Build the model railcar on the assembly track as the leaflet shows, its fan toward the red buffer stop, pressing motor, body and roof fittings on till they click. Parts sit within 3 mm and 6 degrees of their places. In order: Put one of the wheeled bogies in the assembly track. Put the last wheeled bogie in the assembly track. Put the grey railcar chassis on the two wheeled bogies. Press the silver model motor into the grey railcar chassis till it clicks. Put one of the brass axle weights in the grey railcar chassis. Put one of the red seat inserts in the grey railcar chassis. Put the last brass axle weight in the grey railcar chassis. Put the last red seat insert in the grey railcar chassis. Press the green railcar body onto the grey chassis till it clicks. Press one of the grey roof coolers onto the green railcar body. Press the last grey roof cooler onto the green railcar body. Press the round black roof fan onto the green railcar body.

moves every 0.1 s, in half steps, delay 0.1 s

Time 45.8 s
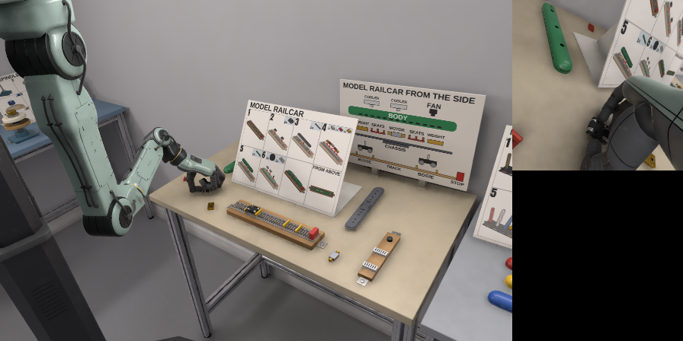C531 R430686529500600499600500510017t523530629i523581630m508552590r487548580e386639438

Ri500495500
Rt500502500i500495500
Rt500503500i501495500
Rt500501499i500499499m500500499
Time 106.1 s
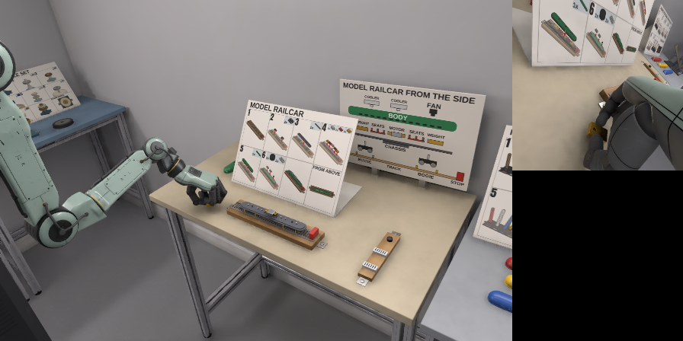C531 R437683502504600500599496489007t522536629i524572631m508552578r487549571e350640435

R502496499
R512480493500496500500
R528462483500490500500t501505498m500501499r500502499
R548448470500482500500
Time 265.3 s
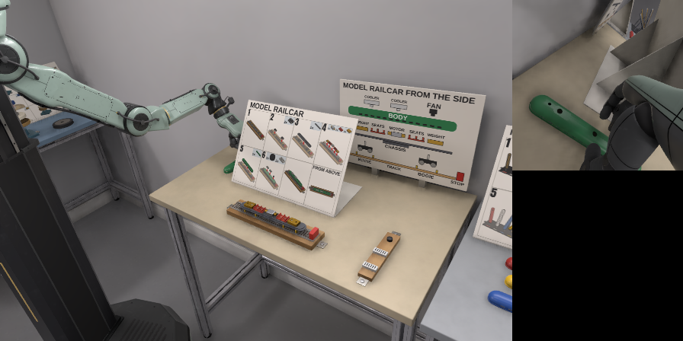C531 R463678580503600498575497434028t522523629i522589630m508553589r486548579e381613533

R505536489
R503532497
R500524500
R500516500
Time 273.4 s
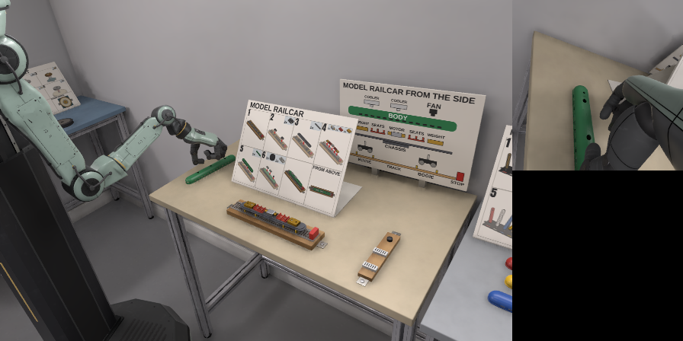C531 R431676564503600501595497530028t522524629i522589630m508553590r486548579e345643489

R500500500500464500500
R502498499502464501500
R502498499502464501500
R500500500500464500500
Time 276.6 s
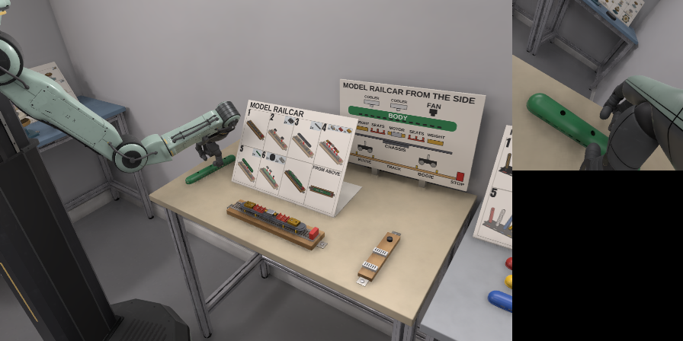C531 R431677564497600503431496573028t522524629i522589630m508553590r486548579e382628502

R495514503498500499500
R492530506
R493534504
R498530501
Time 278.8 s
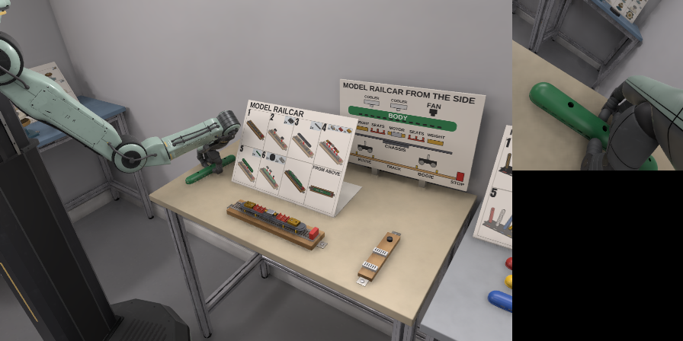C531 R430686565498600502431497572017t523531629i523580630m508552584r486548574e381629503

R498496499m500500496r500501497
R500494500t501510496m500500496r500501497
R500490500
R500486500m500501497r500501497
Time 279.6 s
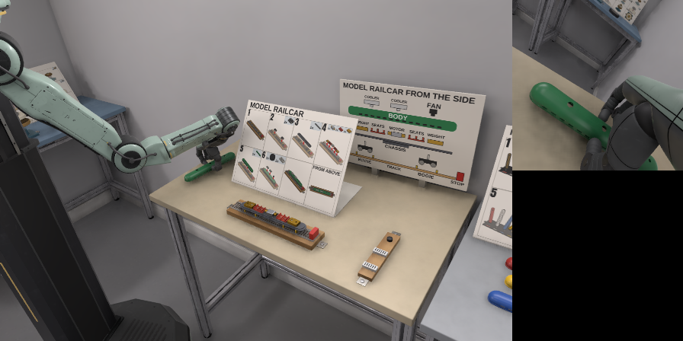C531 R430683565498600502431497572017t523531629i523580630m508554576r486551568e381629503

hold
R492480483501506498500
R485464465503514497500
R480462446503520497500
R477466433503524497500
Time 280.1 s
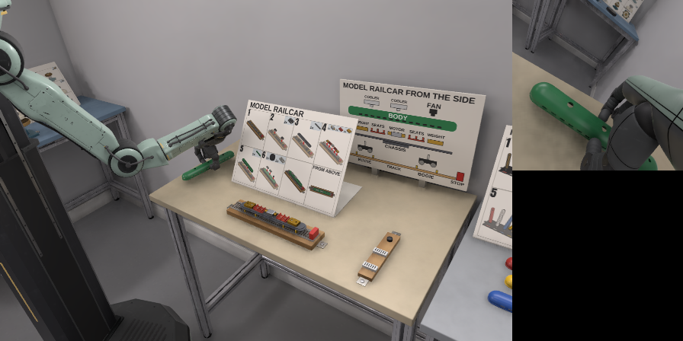C531 R428678560500600504436497577017t523531629i523580630m508554575r486552568e375634497

R482468426504528495500
R488468418504534495500
R502466411502536494500
R521466412501536496500
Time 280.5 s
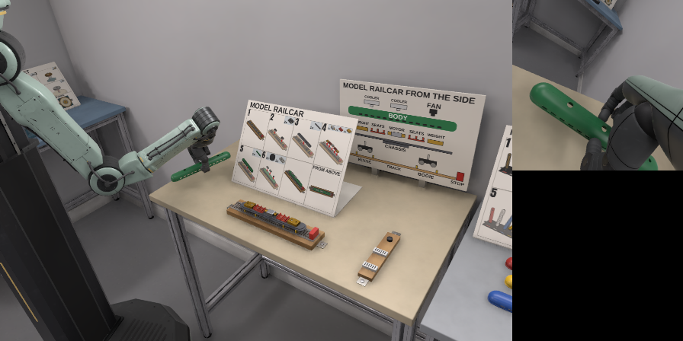C531 R425671543505600506456497590017t523531629i523580630m508554575r486552568e362640485

R543468416501536498500
R561472424498536499500
R576476430498534501500
R584480432498532501500
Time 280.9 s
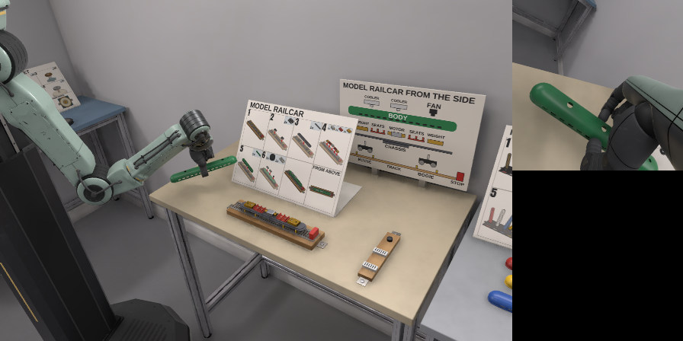C531 R435664525509600505481497598017t523531629i523580630m508554575r486552568e364640480

R586486433498532501500
R586492431497534503500
R585498428497536503500
R581502427499536502500
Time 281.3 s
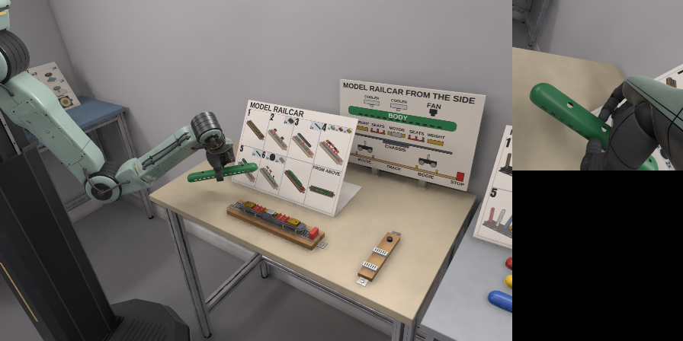C531 R454661510506600502506498600017t523531629i523580630m508554575r486552568e375636476

R578506424499536502500
R574510421499536504500
R572514421499538502500
R571516420499538502500
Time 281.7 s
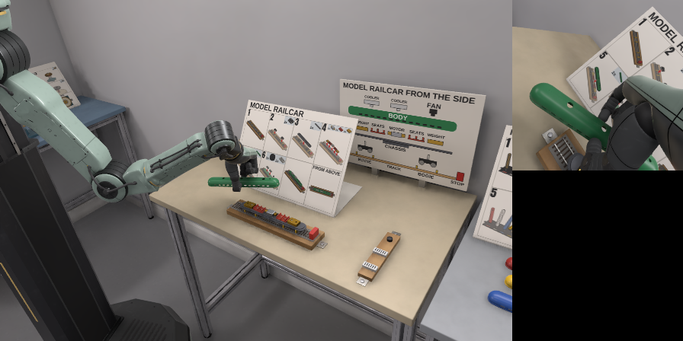C531 R470663493503600501534498594017t523531629i523580630m508554575r486552568e383632470

R564520422499536502500
R558522429499532502500
R546526442500526500500
R532526461500520500500
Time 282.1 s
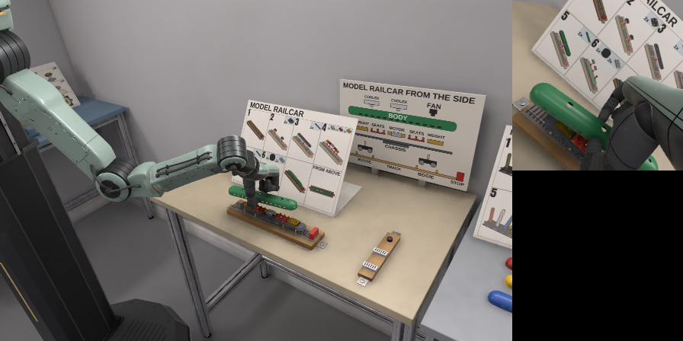C531 R484668477500600501556499583017t523531629i523580630m508554575r486552568e388628464

R517520478500512500500
R507508491
hold
R500500500499500498500
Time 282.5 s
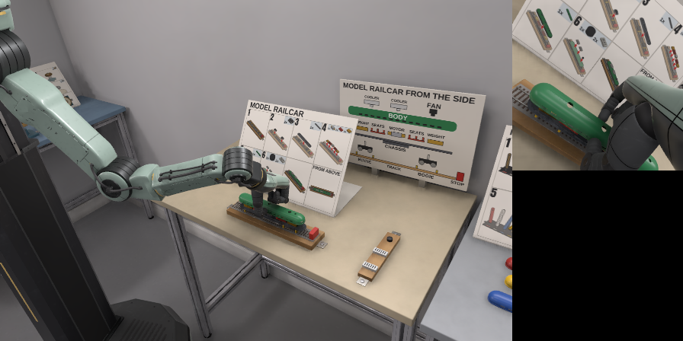C531 R487672473500600502562499578017t523531629i523580630m508554575r486552568e389627463

hold
hold
R502502501499498502500
R502506499
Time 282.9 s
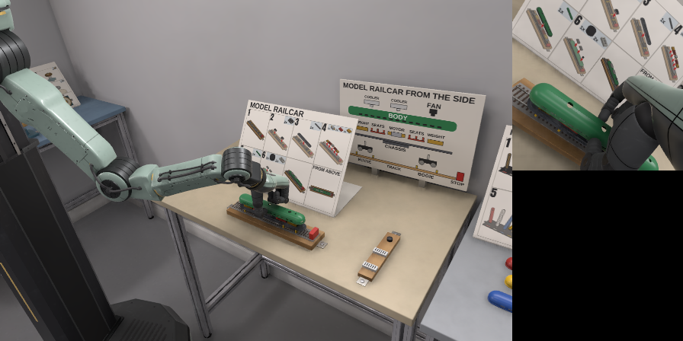C531 R487672473500600501562499578017t523531629i523580630m508554575r486552568e389627463

R502512499501498502500t500511495i502489496
R500516500
R498510499
hold
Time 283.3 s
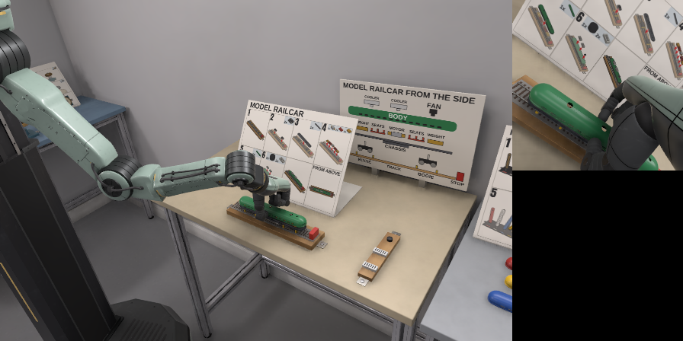C531 R487675473499600502561499579017t523531629i524580631m508554575r486552568e390627463

R500498500
hold
hold
R500498500500502500500
R500498500499504502500
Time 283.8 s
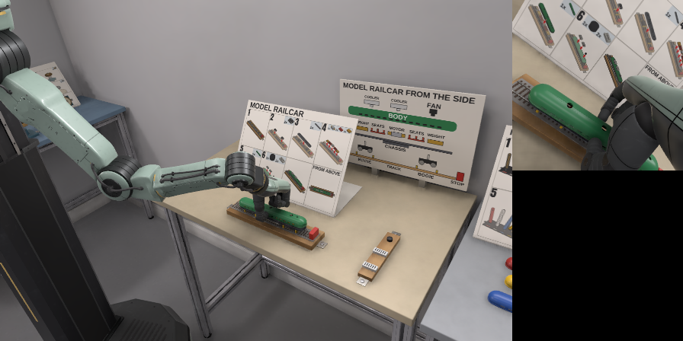C531 R487675473499600502561499579017t523531629i524580631m508554575r486552568e390627463

R498498499499504502500
hold
R500500500
hold
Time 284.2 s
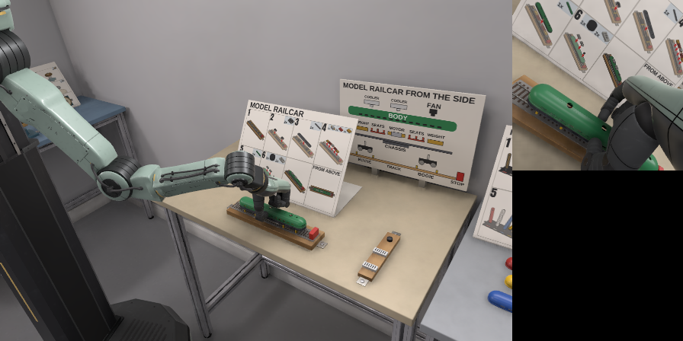C531 R487675473498600502563500578017t523531629i524580631m508554575r486552568e390627463

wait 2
R498502499
R498504499502500501500
R500506500
R500506500
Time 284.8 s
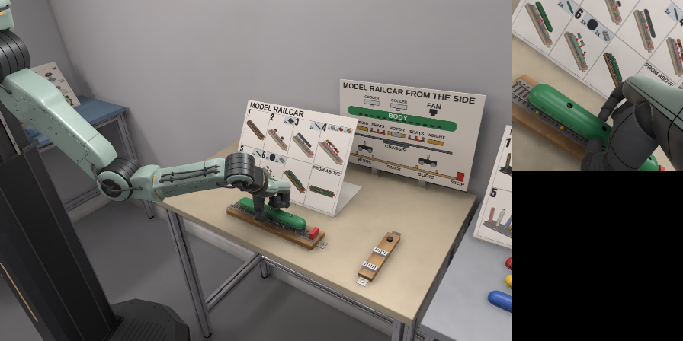C531 R487676473498600502563499578017t523531629i524580631m508554575r486552568e390627463

hold
hold
R500504500
R500508500
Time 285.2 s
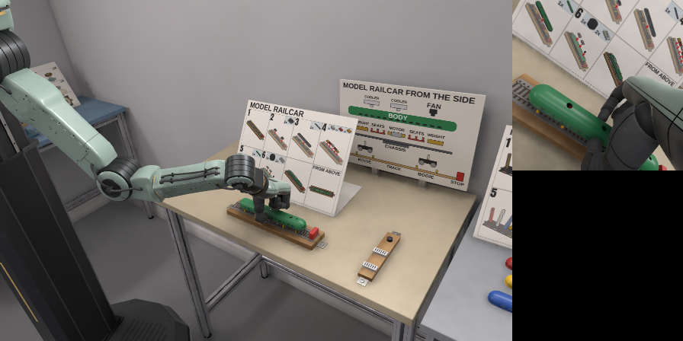C531 R487677473498600503563499578017t523531629i524580630m508554575r486552568e390627463

R500508500
R500508500
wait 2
R500504500
R500502500
R500500500
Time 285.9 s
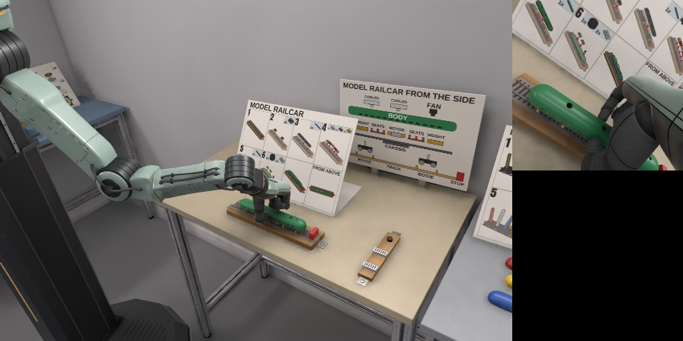C531 R487677473498600503563499578017t523531629i524580630m508554575r486552568e390627463

R500498500
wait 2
Rt500505498i500494499
R500498500498500499500t499500500i500499500
Rt500499500i500501500
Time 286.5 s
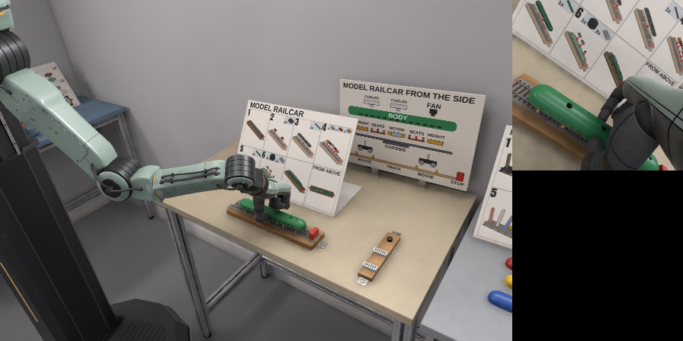C531 R487676473498600502563500578017t523531629i523580631m508554575r486552568e389627463

R500498500500500500500
Rt500499500i500501500
Rt500498500i500501500
Rt500494500i499506499m500500501r500500501
Rm500499506r500498505
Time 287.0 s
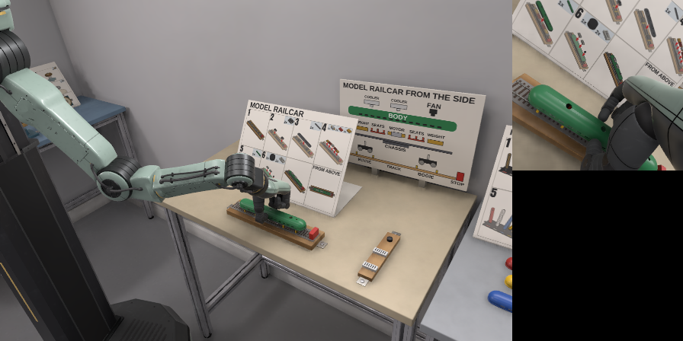C531 R487676473498600502563499578021t522529629i524582631m508554575r486552568e389627463

Rt500497500i499504500m500499507r500497508
Rm500500507r500497508
R500496500t500503499i500499500m500500509r500499507
R500478500t500506499i500495500
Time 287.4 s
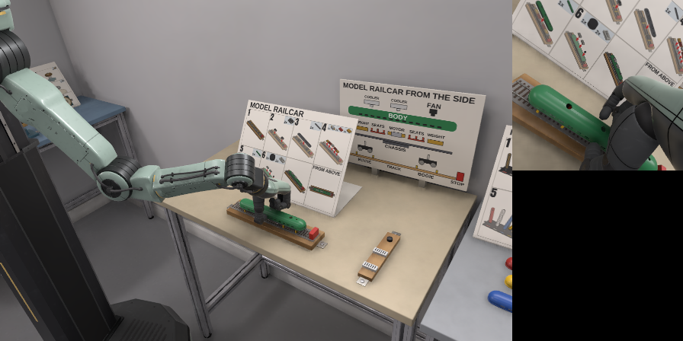C531 R487676473498600502563500578027t522524629i522588630m508553583r486548576e390627463

R500460506
R498452530500496500500i501495500
R496456557498490499500i501496500
R496474580498488499500t500501500
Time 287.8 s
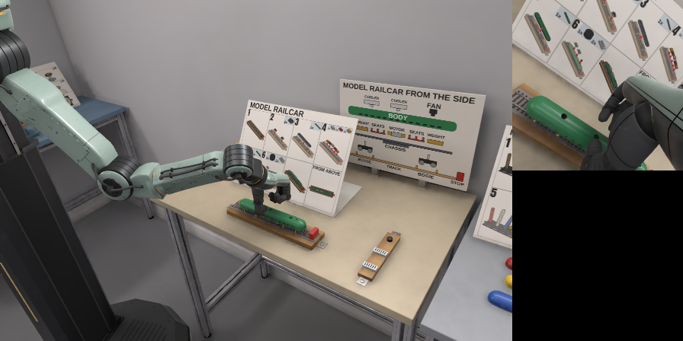C531 R487668477499600502561499579018t522530628i523582630m508553589r486549579e390627465

R495492592498486499500t500502500i500499500
R494498586499486498500t500501500i500498499
R496498574501488498500i499500500
R497500555500492500500i500499500
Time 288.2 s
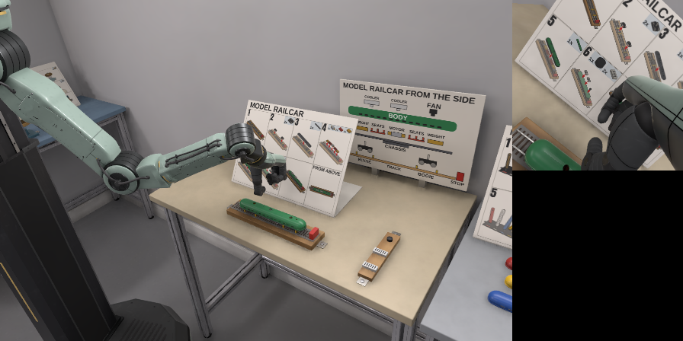C531 R486665496500600500553500585015t522532628i523579630m508553589r486549579e391627473

R498500537500494500500t500501500i500501500
R499500518i500501500
hold
hold
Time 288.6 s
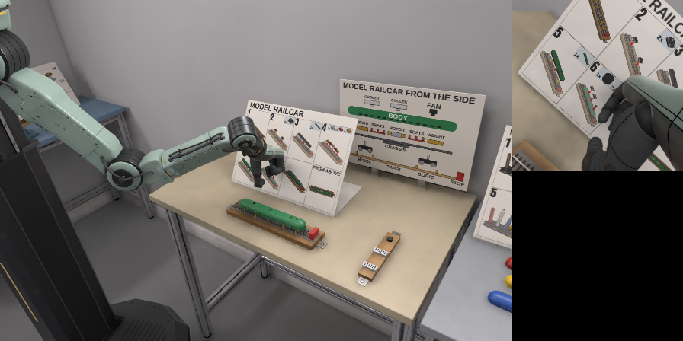C531 R485665503500600500550501587015t522533628i523580630m508553589r486549579e391627475

hold
hold
B500500499
B498500494
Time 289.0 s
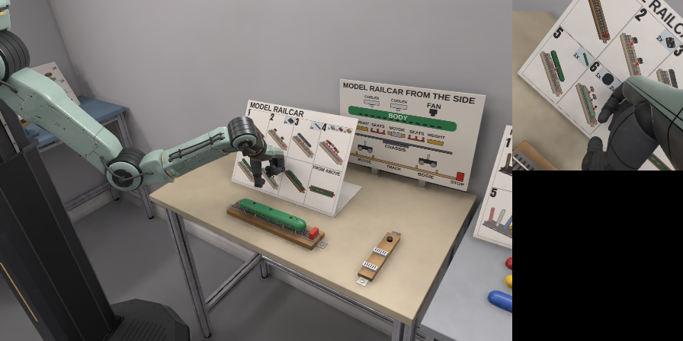C531 R485665503500600500550500587015t522533628i523580630m508553589r486549579e391627475

B495500484
B492500471
R499498498 B490500460
B487501451
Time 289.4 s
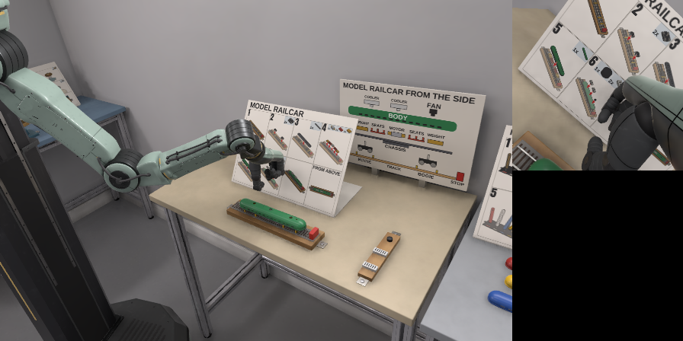C531 R484665494500600500554500584015t522533628i523580630m508553589r486549579e388627470

B485501443
R499498498 B484501437
B483501434
B482501432
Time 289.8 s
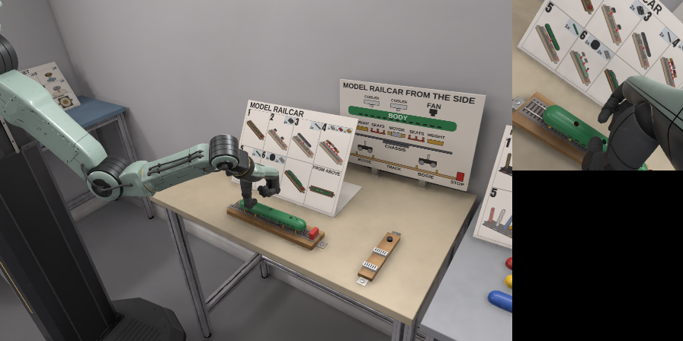C531 R478665468500600500567500574015t522533628i523580630m508553589r486549579e378627460

B482501433
B483501437
B485501443
B487501451
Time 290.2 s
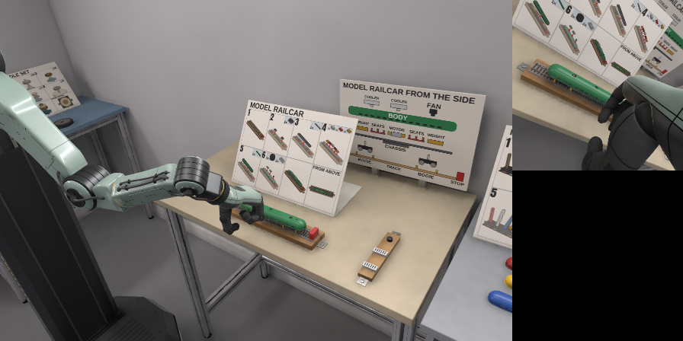C531 R466665442500600500579500561015t522533628i523580630m508553589r486549579e367627452

R502502501 B490501461
R501502502 B493501473
B496501486
R503500503
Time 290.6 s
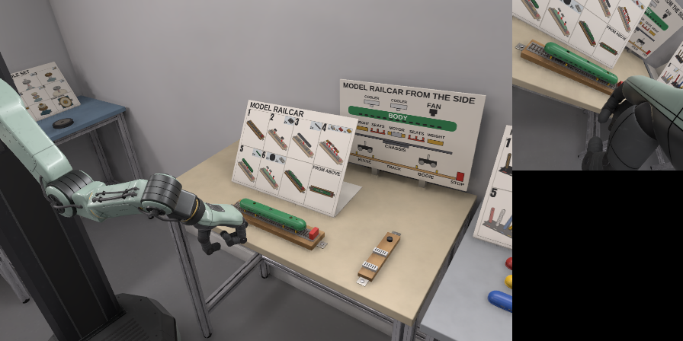C531 R457665427500600500585500552015t522533628i523580630m508553589r486549579e361627449

hold
hold
hold
hold
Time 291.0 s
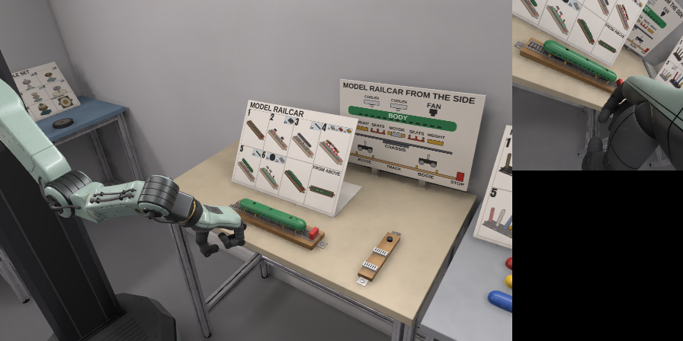C531 R457665428500600500585500552015t522533628i523580630m508553589r486549579e361627449

hold
hold
B500500500
B504500500
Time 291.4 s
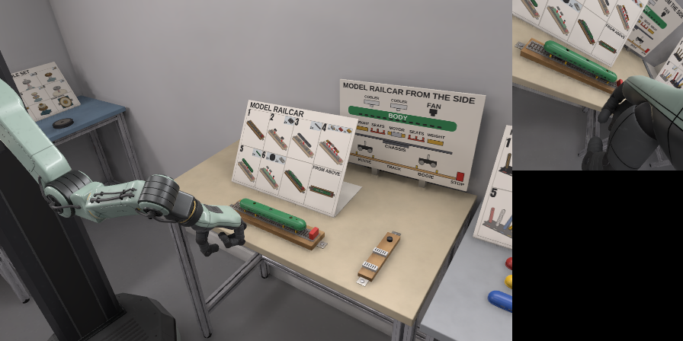C531 R457665428500600500585500552015t522533628i523580630m508553589r486549579e361627449

B511500501
B519500502
B526500503
B533500505
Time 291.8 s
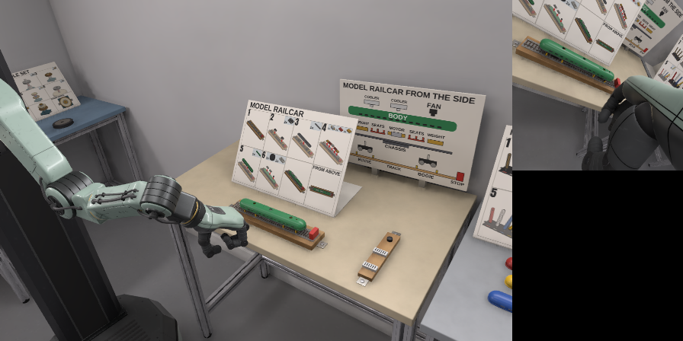C531 R461665424500600500585500552015t522533628i523580630m508553589r486549579e367627443

B539500506
B544500506
B550500506
B555501506
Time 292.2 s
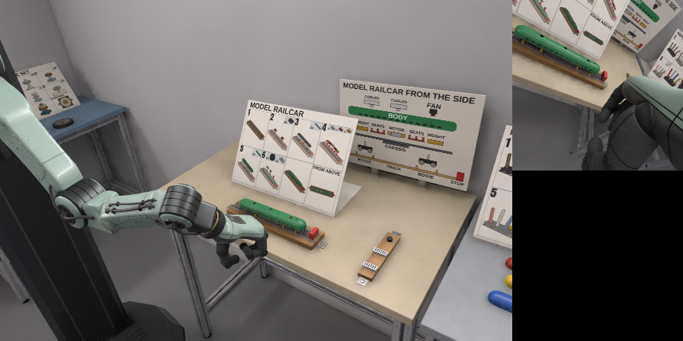C531 R475665413500600500585500553015t522533628i523580630m508553589r486549579e381627431

B558501506
B560500505
B562500505
B562501507
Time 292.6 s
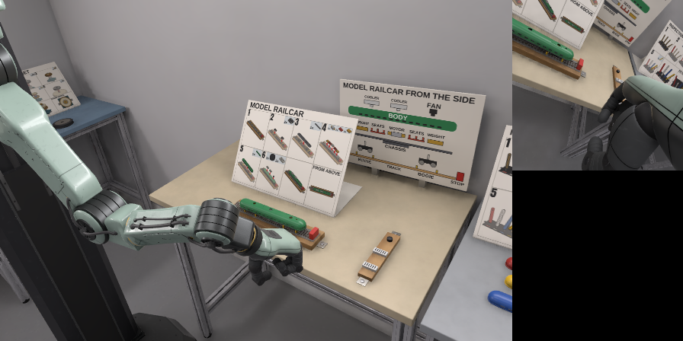C531 R494665398500600500584500555015t522533628i523580630m508553589r486549579e400627413

B561501507
B560500504
B558500504
B555500506
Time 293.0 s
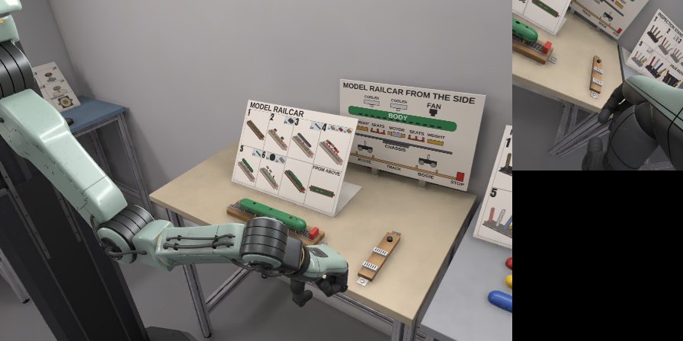C531 R515665382500600500583500556015t522533628i523580630m508553589r486549579e420627396

B551501506
B546500505
B540500503
B534500503
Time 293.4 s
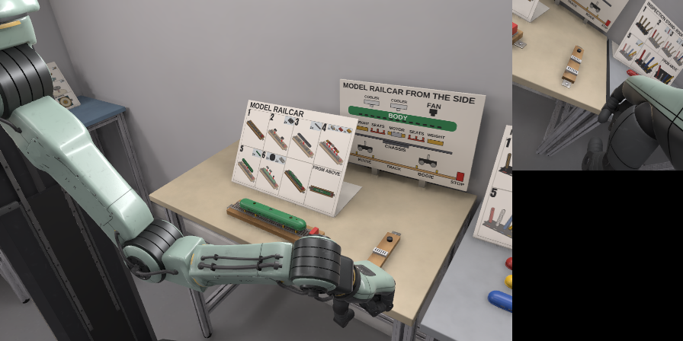C531 R532666370499600500582500558015t522533628i523580630m508553589r486549579e436627383

B527500503
B520500502
B512500501
hold
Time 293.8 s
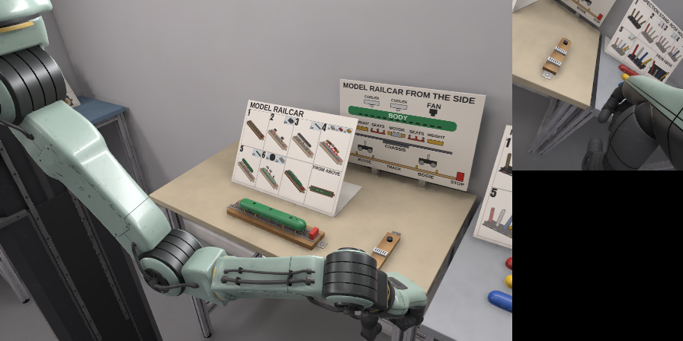C531 R541666364499600500581500558015t522533628i523580630m508553589r486549579e444627378

hold
hold
hold
hold
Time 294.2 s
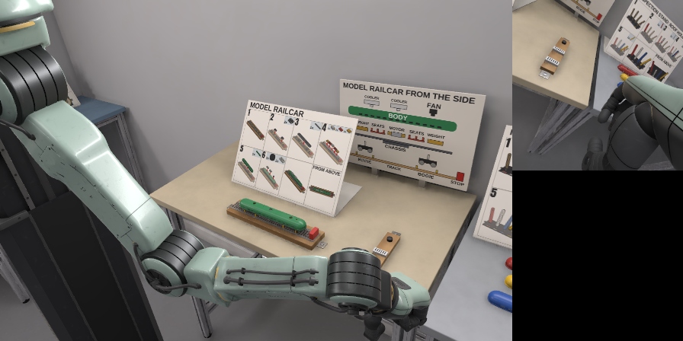C531 R541665364500600500581500558015t522533628i523580630m508553589r486549579e443627378

hold
hold
hold
R501502525500496500500
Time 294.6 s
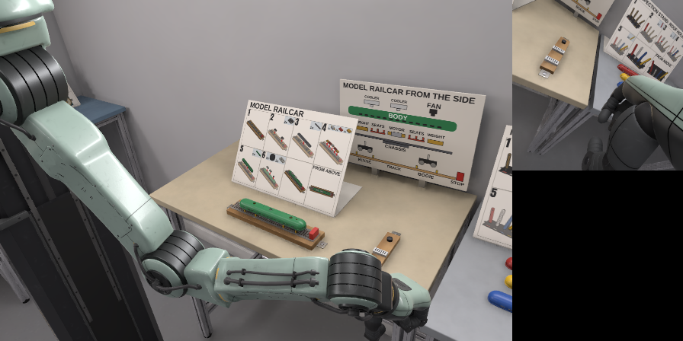C531 R541665364500600500581500558015t522533628i523580630m508553589r486549579e443627377

R506506552501492498500
R509512577501490498500
R510512596501488498500
R512512603501486498500
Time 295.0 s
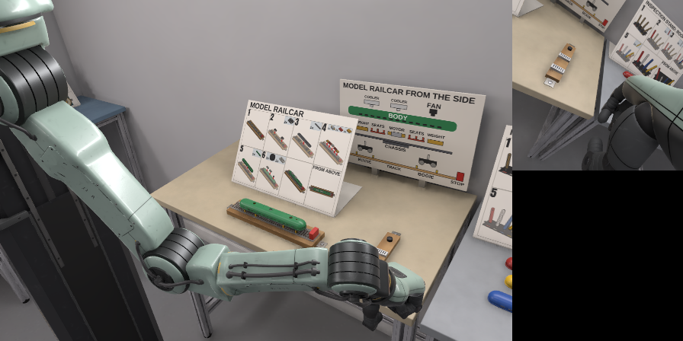C531 R542667377500600500577499563015t522533628i523580630m508553589r486549580e443629384

R512512605502484499500
R510514605502484499500
R511514601503486497500
R511514594503486497500
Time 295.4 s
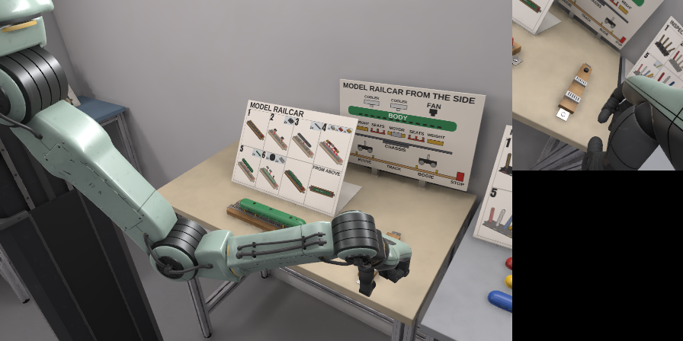C531 R545670400501600501570498572015t522533628i523580630m508553589r486549580e444630392

R507512583502488499500
R506514560502492499500
R504516537502494499500
R501510517
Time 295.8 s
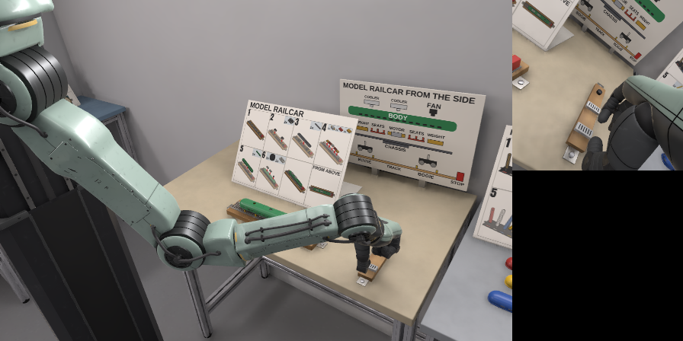C531 R546673416502600502564497577015t522533628i523580630m508553589r486549580e445629397

hold
hold
hold
R503514505
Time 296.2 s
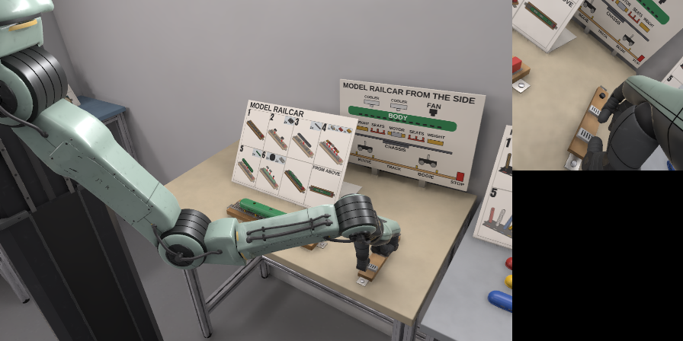C531 R546674418502600503563496578015t522533628i523580630m508553589r486549580e445629397

R506530508
R505534505
R502530501
R498524499
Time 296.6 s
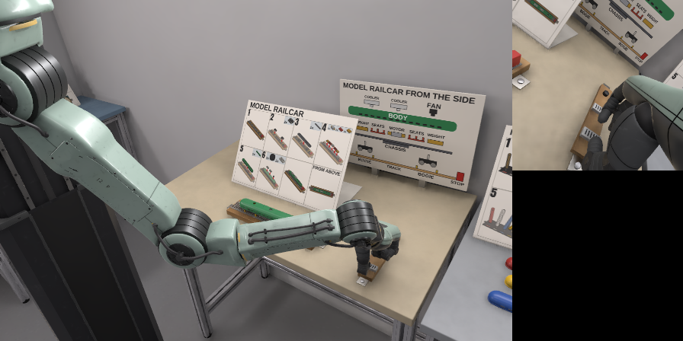C531 R547680419502600503563496578015t522533628i523580630m508553589r486549580e445629398

R498518499
hold
R500502500
hold
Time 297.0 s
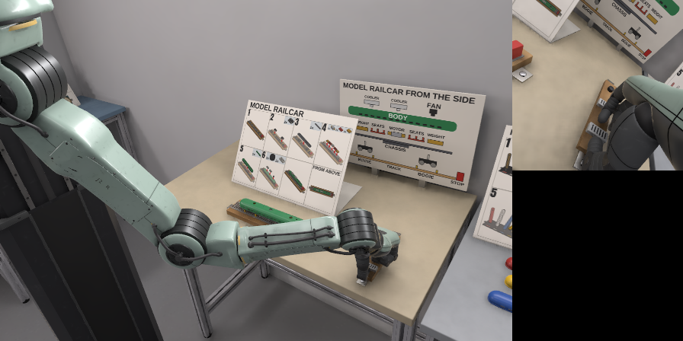C531 R547683419502600503563496578015t522533628i523580630m508553589r486549580e445629398

hold
Rt500503500i500497500
Rt500505500i501496500
Ri501495500
Ri501495500
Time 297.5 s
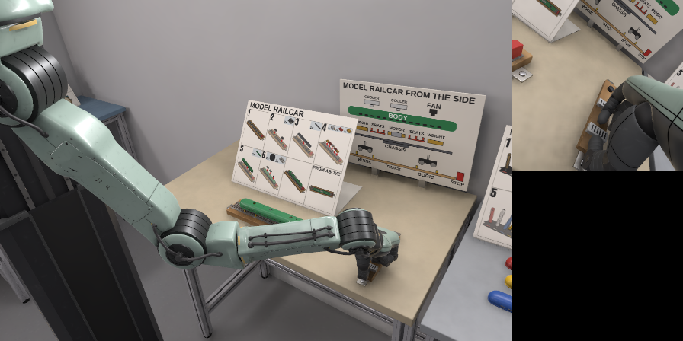C531 R547683419502600503563496578009t522537628i524576630m508553589r486549580e445629398

Ri500496500
Rt500501500i500496500
Rt500502500i500496500
Rt500503500i501496500
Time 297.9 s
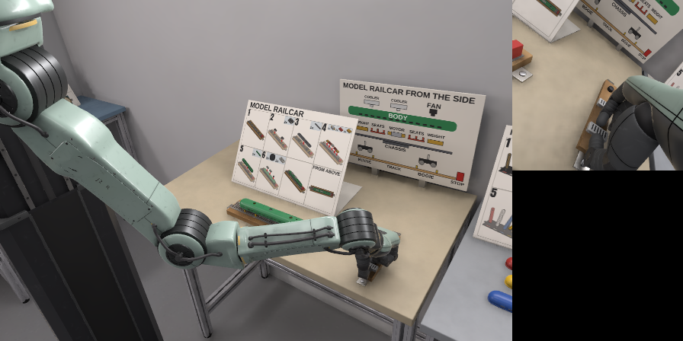C531 R547683419502600503563496578005t522538628i524571630m508553589r486549580e445629398

Rt500498500i500500501
Rt500500499i500499499m500499499r500500499
Rt500503498i500496498m500500496r500500496
R500500500
